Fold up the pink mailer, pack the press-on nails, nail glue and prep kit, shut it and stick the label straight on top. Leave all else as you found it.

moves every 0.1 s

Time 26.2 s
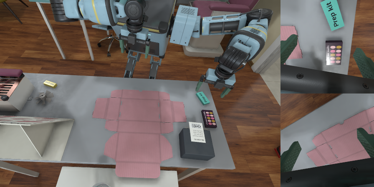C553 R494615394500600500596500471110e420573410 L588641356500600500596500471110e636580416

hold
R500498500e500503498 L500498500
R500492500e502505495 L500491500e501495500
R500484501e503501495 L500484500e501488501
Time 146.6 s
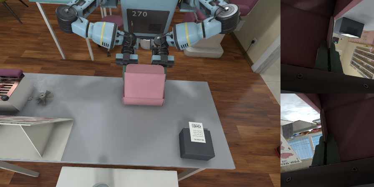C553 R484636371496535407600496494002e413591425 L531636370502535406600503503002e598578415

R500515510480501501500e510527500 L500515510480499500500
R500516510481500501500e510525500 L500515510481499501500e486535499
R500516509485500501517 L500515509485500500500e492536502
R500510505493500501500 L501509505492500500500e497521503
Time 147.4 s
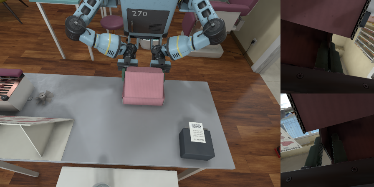C553 R484642376495509401600495495019e418603426 L531641374502507400600506502002e592594415

R496497529504497503500e485504508
R487496525509490508500e466492516
R477495513514484513538e450468523
R475492504517481515500e449452527
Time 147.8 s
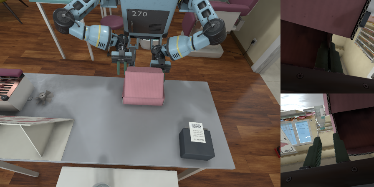C553 R477640385510525404599509513030e404598432 L531641374502507400600506502002e592594415

R479491499518481515500e458447527
R485491496518481515500e468450526 L501503500
R489489494517481515500e477458525
R494488494517481514500e488458518
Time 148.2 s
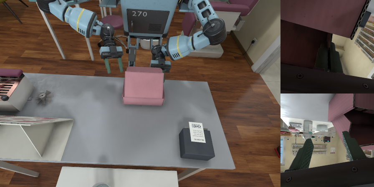C553 R470635383527553419586524545057e388576443 L531642374502507400600506502002e592594415

R499487494517482514500e500453507
R505487495516483513500e514448499
R510487496515484512500e525445493
R511489498514486511500e533446492
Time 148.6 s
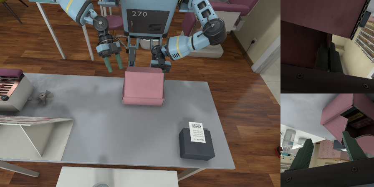C553 R473630382533574441566526570057e393555444 L531642374502506400600506502002e592594415

R512486497512488510500e535452493
R511489497511489510500e529469493
R512490497511489510500e521487491
R518490497514486512500e517505483
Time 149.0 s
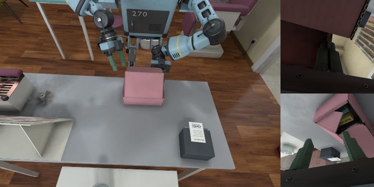C553 R478624380528587460549523584057e405540441 L531642374502506400600506502002e592594415

R525491499517483513500e520518474
R537495501517482513500e534520467
R547501502516482513500e552514465
R552504502516483513500e566511467
